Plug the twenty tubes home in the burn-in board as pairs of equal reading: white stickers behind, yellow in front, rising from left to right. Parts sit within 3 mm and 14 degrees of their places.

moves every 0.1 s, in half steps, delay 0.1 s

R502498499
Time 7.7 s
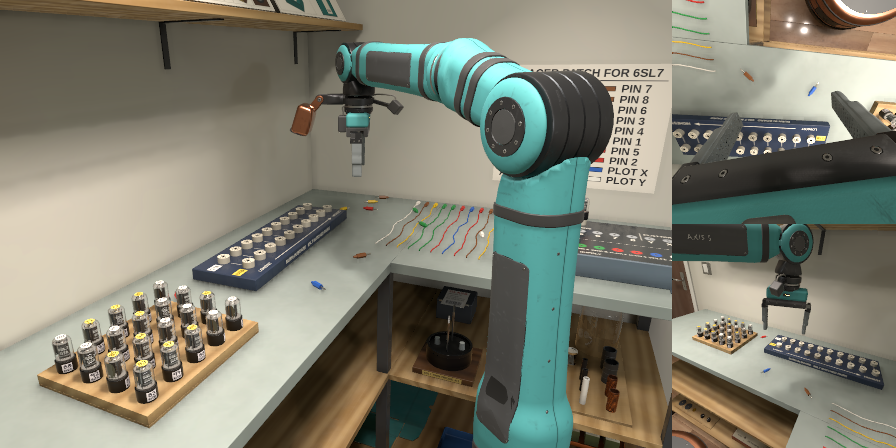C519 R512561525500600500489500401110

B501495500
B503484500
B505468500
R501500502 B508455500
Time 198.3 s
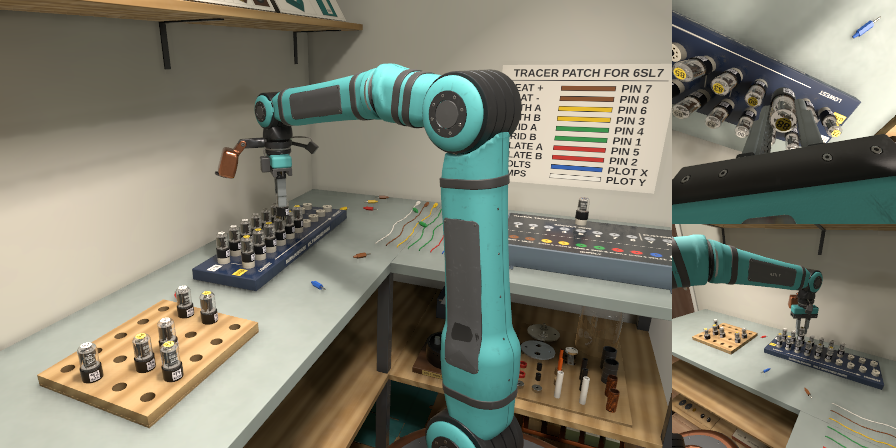C519 R464587550500600500526499403028

R530500623503496500500
R530498623502496499500
R528498624502496499500
R530500623502496499500
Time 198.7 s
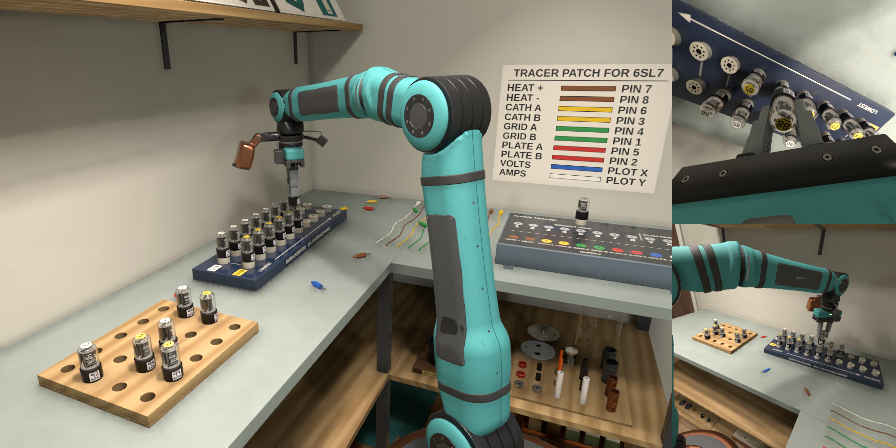C519 R470587574500600500529500404028

R529500615
R521498582
R511498543500498500500
hold
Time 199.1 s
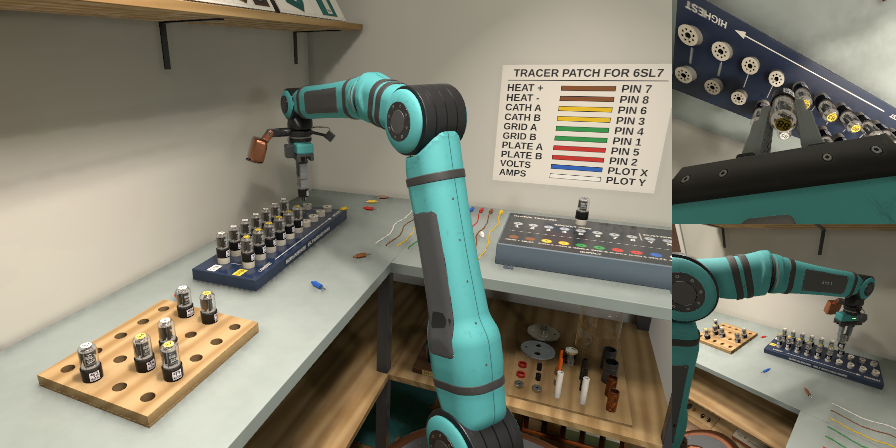C519 R474587593500600500530500405028

hold
hold
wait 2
R502496496
hold
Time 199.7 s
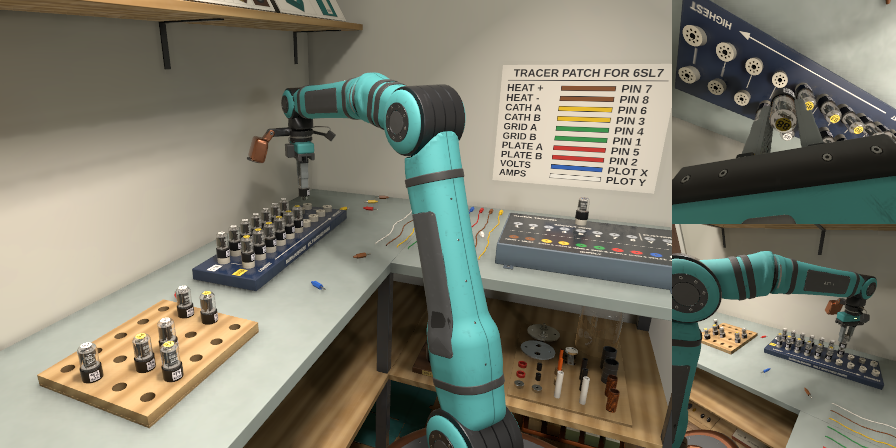C519 R474587594500600500531500405028

hold
hold
R501528502
R502558506
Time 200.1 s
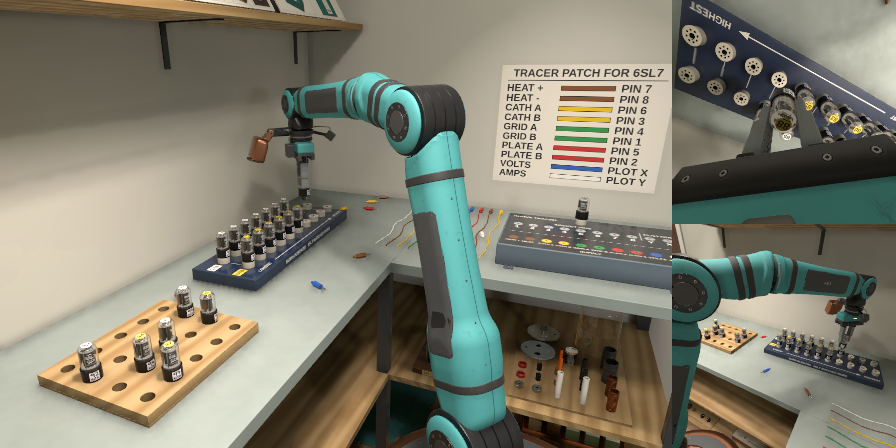C519 R474587594500600500531500405028

R502576509
R501568507
R501548502
R502532499
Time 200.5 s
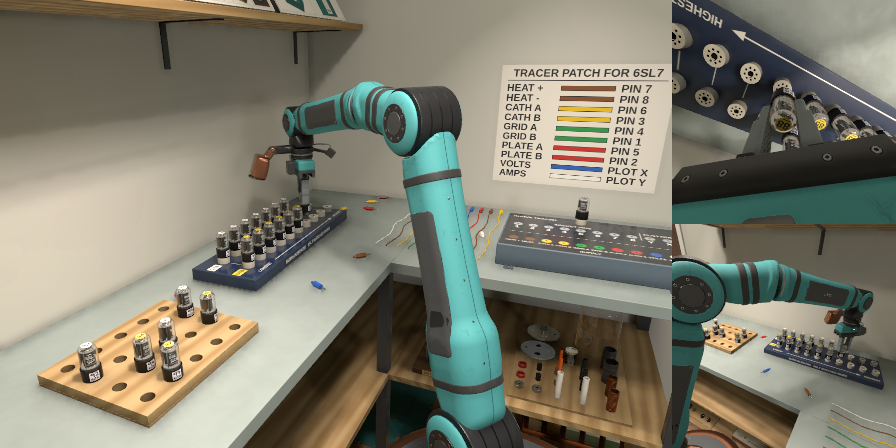C519 R474601595501600499531499405028

R506518500
R508510503
hold
hold
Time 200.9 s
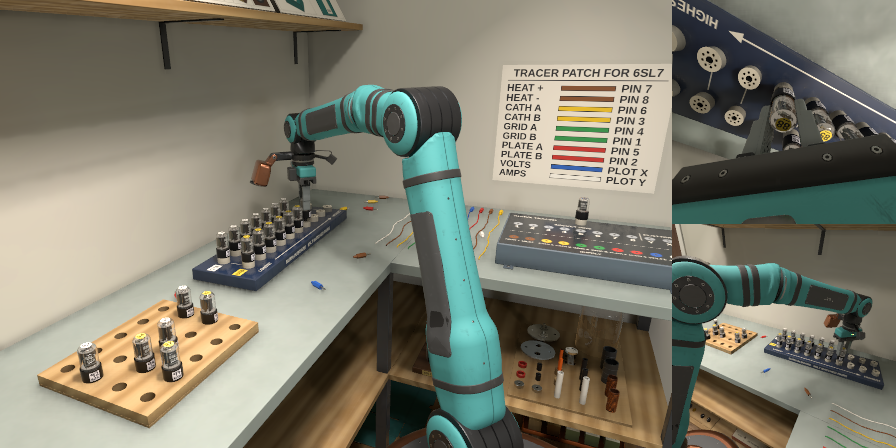C519 R475605596500600499531499405028

hold
hold
R500508497
R499518496
R499526496
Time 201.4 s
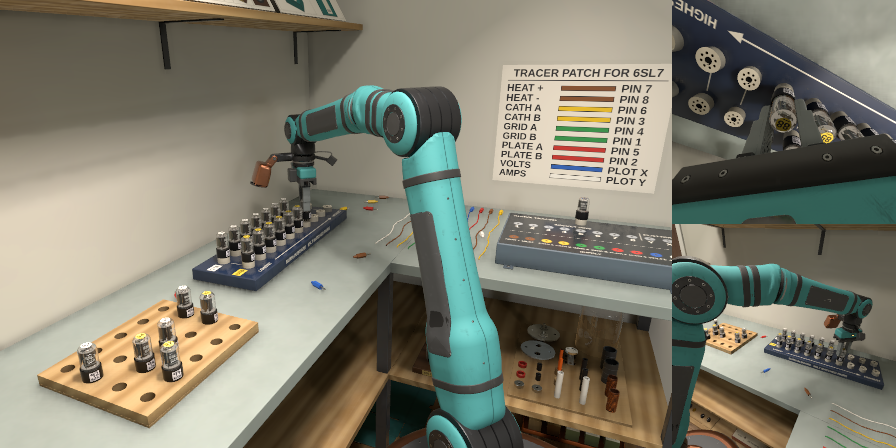C519 R475606596500600500531500405028

R500522497
R500520497500502500500
R500518497
R500506497
R500496497
R500494497
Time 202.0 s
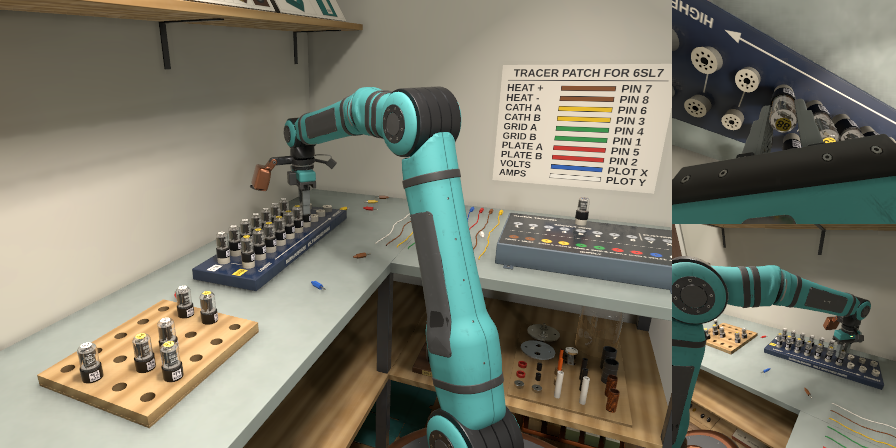C519 R475607596500600500531500405028

hold
R502492496
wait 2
R500496497500500500510
R500498497500500500514
hold
R502494499
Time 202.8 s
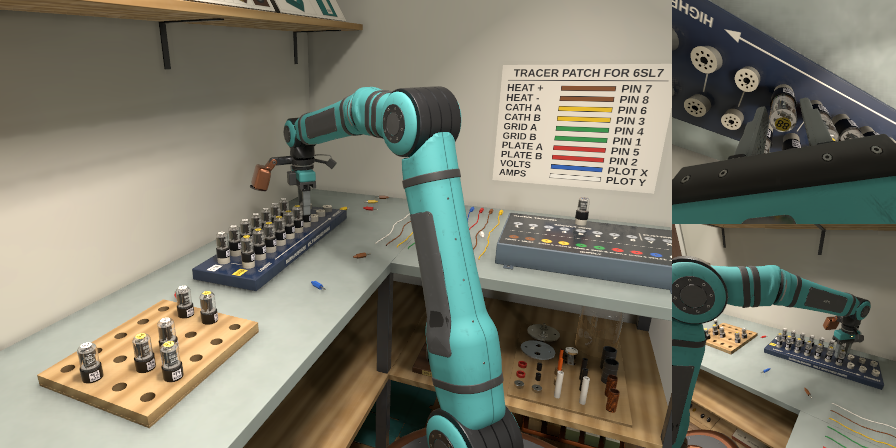C519 R475607596500600500531500405042

R502476499
R503454497
R503432497
R499422490
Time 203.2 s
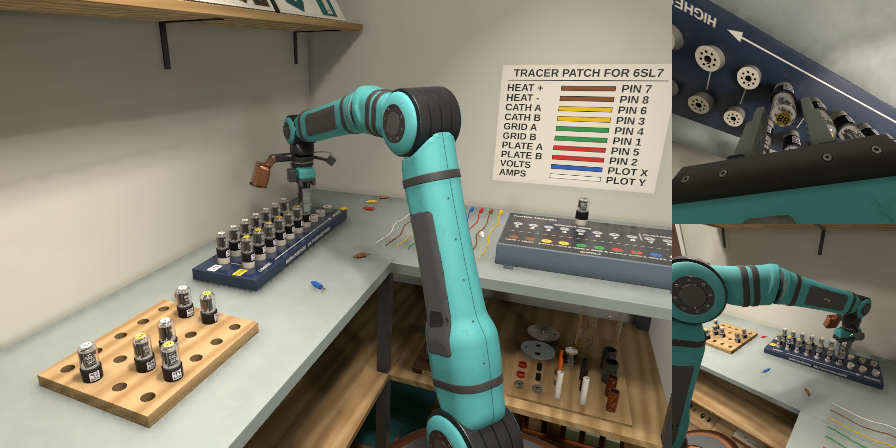C519 R474604596500600500531500405042

R482444455
R463472415
R454492389
R453496382
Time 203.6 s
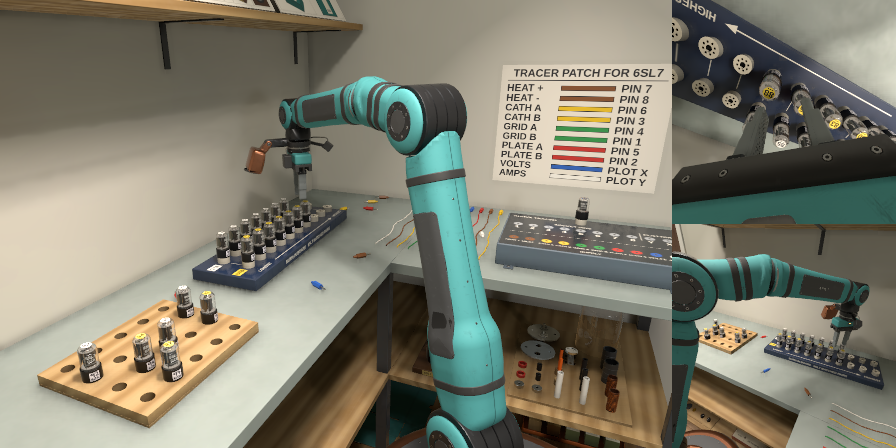C519 R471594588500600500531500405042

R453498382
R453498382
R453496385
R453496385
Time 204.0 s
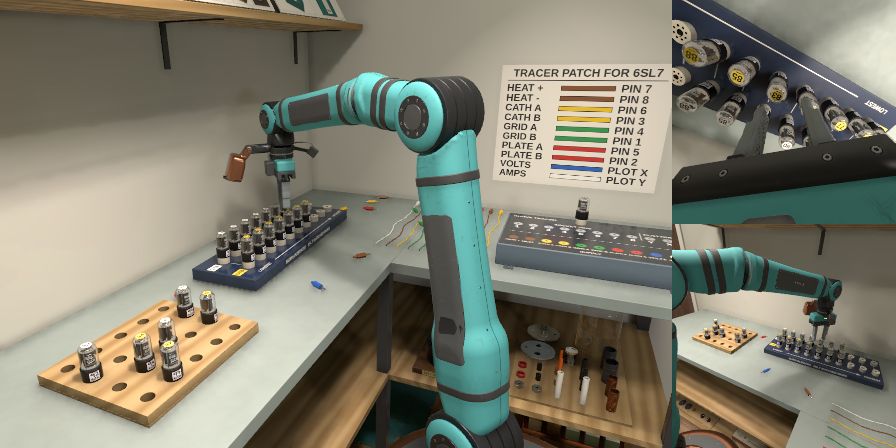C519 R462594566501600501531500405042

R451498383
R451498383
R451498383
R453496382
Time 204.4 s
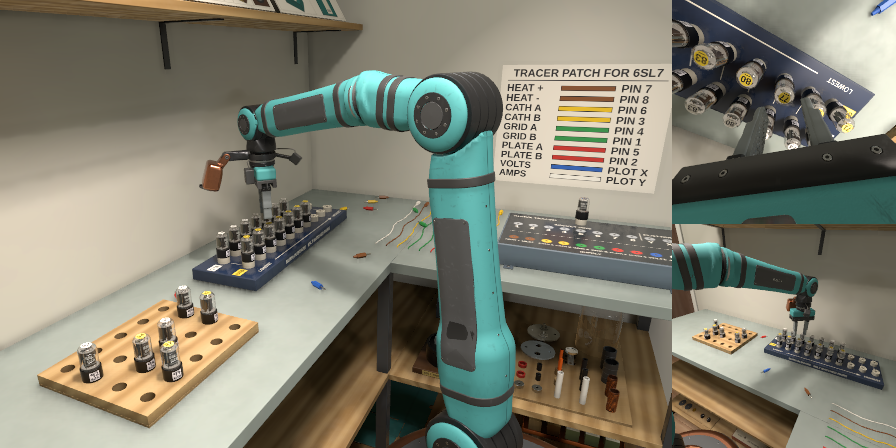C519 R452594544501600501531500405042

R451496383
R451496383
R451498383
R451498383
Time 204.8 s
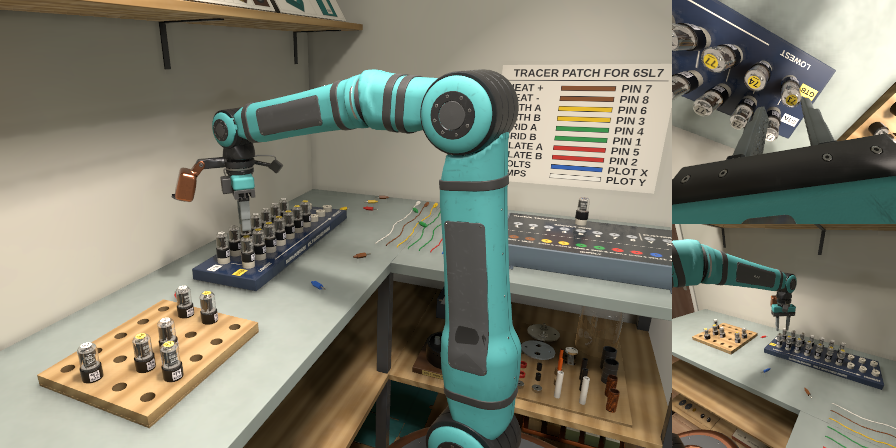C519 R443594522501600501531500405042

R451498383
R451496383
R451498383498502501500
R451498383
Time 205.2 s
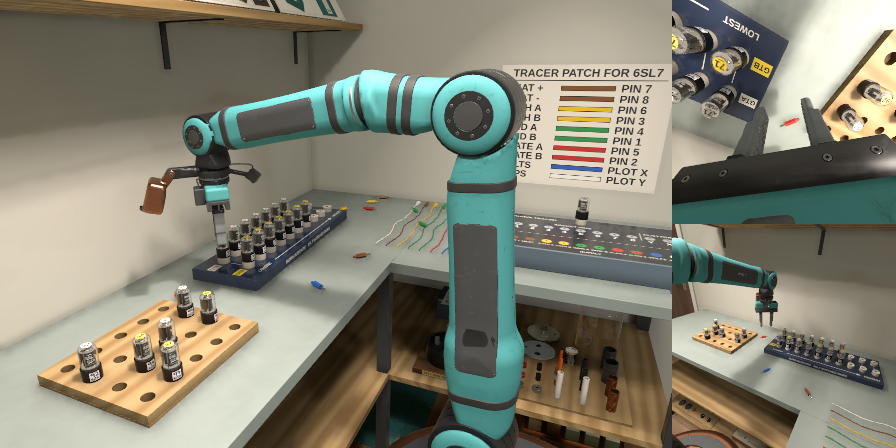C519 R433594500501600501531501405042

R450498382
R450498382
R451498383
R451498383
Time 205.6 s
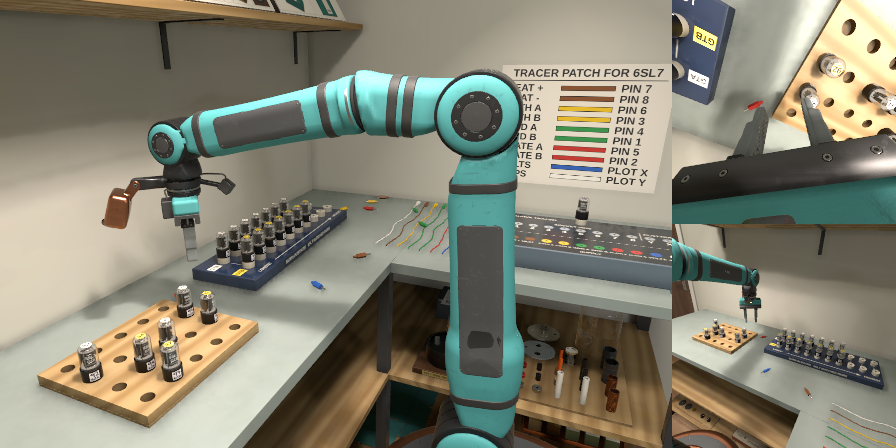C519 R424594478501600501530501405042

R451498383
R450498385
R450504385
R450512385
